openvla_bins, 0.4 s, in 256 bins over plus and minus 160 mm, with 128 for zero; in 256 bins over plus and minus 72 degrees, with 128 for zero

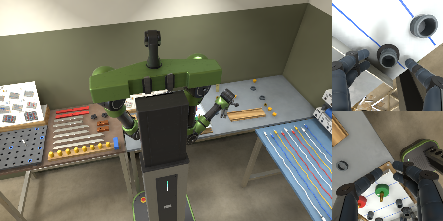R 402 29 1756, 2 73 68, -26 66 -71, 18, tips 0 -18 145, 12 17 147, -12 17 146. L 62 100 1847, 1 73 68, 78 42 -47, 64, tips 0 41 146, 12 -40 147, -12 -39 146. Base. Camera 1423, -2 -73 -68

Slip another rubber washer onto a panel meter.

128 128 128 128 128 128 36 128 128 128 128 128 128 128 128 128 59 114 126 128 106 108 131 128 128 128 128 129 128 128 128 128 128 128 128
